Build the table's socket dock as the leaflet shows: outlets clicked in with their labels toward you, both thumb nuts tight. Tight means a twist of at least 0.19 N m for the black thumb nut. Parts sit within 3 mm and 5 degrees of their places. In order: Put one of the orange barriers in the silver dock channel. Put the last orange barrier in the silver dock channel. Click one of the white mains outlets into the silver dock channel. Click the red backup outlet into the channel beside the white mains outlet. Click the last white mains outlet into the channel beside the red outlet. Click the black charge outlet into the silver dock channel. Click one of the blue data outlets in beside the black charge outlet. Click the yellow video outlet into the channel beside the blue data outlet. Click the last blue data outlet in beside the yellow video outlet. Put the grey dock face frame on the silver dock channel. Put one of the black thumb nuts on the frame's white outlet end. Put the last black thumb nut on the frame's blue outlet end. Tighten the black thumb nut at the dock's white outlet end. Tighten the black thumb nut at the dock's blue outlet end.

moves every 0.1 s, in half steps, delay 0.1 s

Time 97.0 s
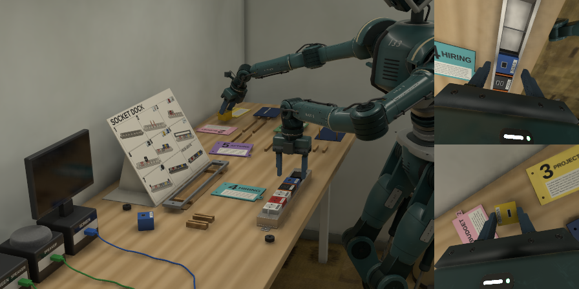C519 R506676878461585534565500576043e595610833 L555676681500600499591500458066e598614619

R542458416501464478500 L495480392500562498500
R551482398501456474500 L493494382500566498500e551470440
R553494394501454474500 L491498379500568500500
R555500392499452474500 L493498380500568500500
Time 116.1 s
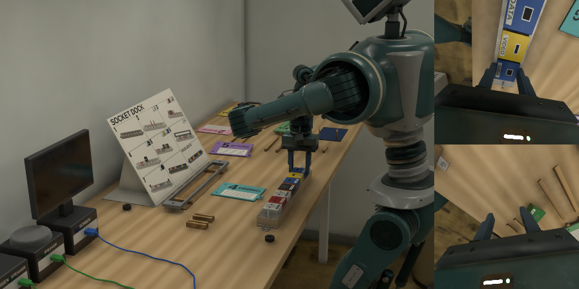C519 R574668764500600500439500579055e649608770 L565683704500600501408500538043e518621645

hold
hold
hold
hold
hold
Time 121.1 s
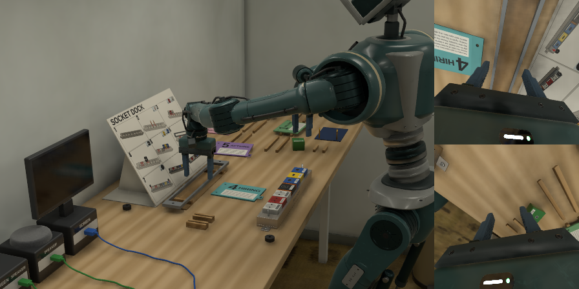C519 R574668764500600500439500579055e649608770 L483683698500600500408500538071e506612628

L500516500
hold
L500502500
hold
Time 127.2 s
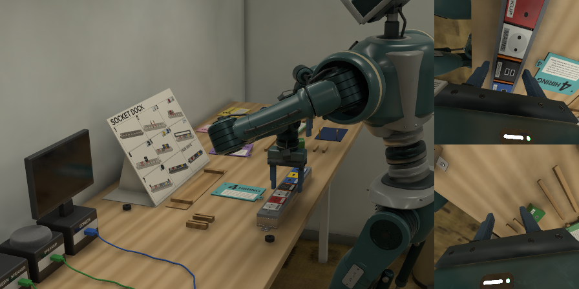C519 R574668764500600500439500579055e649608770 L551683670500600500408500538072e505620610

L498462498500498500500
L480448493504480500500
L453450482506452502500
L429464473508432502500
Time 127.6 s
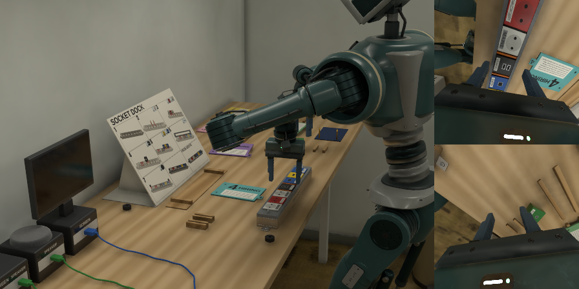C519 R574668764500600500439500579055e649608770 L548675669500600502404499527072e504617608

L417484470512420501500
L413498468514416501500
L411500466514414499500
L409500468516414497500e518476419
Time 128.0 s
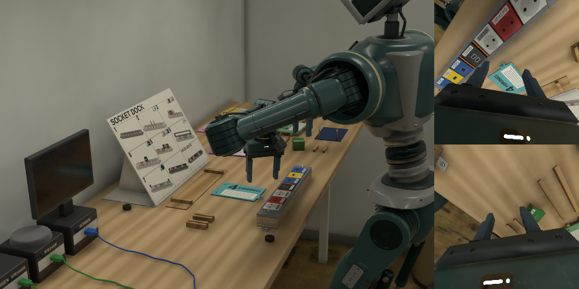C519 R574668764500600500439500579055e649608770 L529671662496599509406500467072e504613589

L409500470516414495500
L411498472516414493500
L411498474518416491500
L409500478519416489500
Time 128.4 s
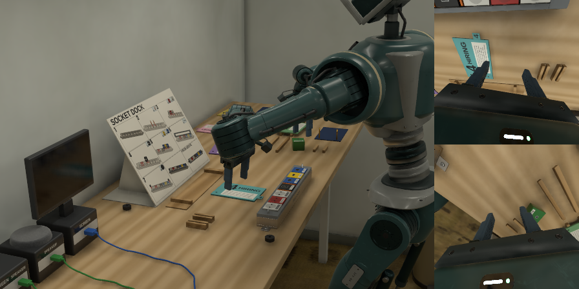C519 R574668764500600500439500579055e649608770 L509671656493598518447512416072e508608573

L409500482519416487500
L407498484521416485500
L407498486521418483500
L408498492523418483500
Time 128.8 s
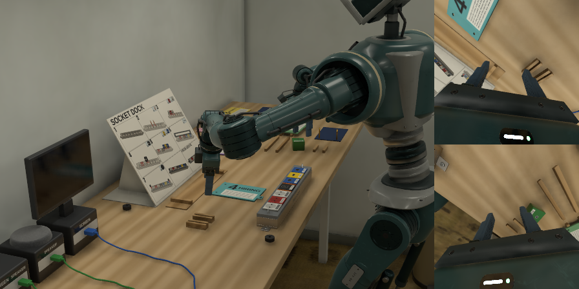C519 R574668764500600500439500579055e649608770 L489671653490596527510528405072e511606566

L408500494523418481500e498498504
L406498498523420479500
L404496502525420477500
L406500504525420475500
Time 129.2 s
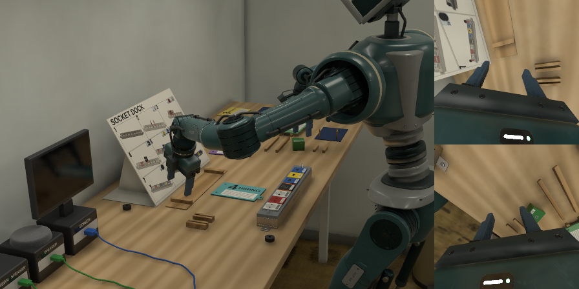C519 R574668764500600500439500579055e649608770 L468671652486592535568535435072e511606566

L406500504525422473500
L406498506527422471500
L404498506527422469500
L410508506525428469500
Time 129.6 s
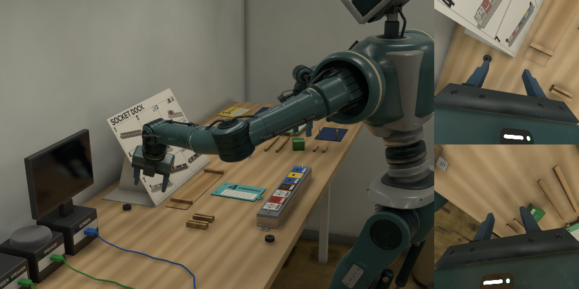C519 R574668764500600500439500579055e649608770 L446671653483588544597522494072e508611574

L422522506523438473500
L442534505517454481500
L468538503508476490500
L488532501504490496500e497508522
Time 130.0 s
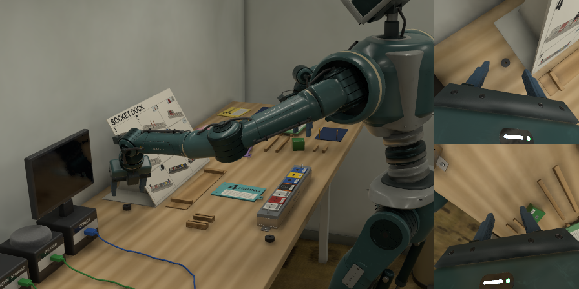C519 R573668764500600500439500579055e649608770 L431676655480585549593501536072e505615587

L496524502
L500516502
L502510500
L500504500
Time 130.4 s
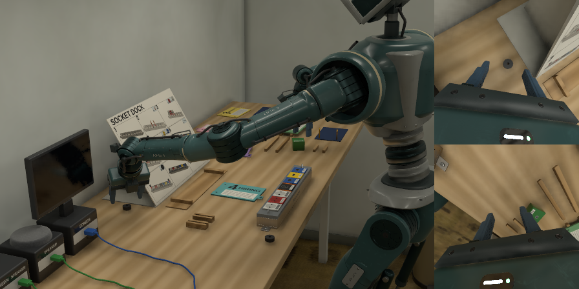C519 R574668764500600500439500579055e649608770 L430681655480585549592500538072e505617591

hold
hold
L500500500
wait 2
L500510510500500500467
L499520518
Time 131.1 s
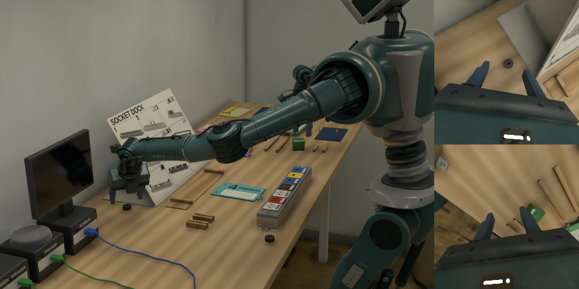C519 R574668764500600500439500579055e649608770 L430681655480585549592500538072e505617591

L497526522500502500500
L497528516
L500524510
L500518502
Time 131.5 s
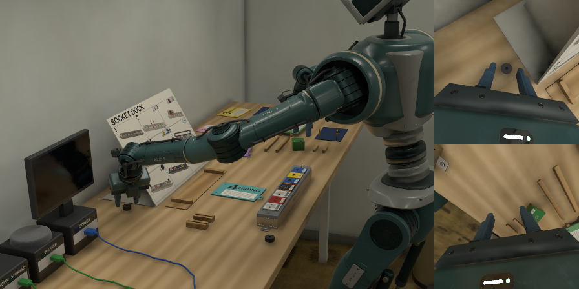C519 R574668764500600500439500579055e649608770 L430687659480585549593500537040e505620598

hold
L500502500
hold
hold
R500500500500500500497 L500500500500500500462
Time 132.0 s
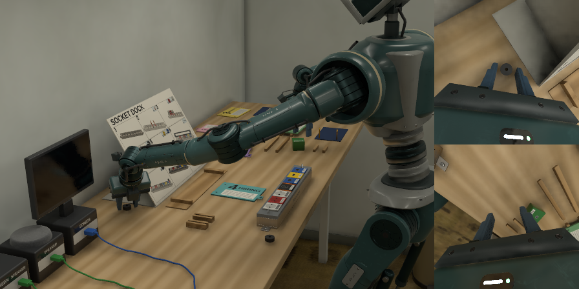C519 R574668764500600500439500579055e649608770 L430689659480585549593500538039e505621600

R500500500500500500507
hold
hold
hold
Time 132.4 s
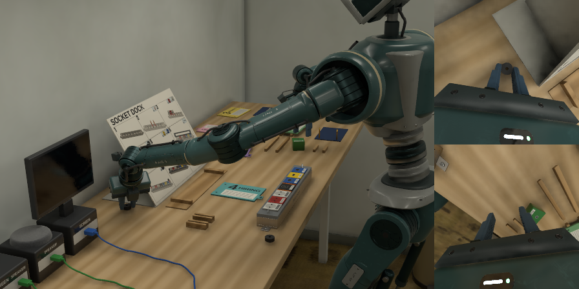C519 R574668764500600500439500579052e649608770 L430689659480585549593500538024e505621600

hold
R497500488 L500490500
R488500465 L500472498498502502500
R479500441 L506448494494510504500
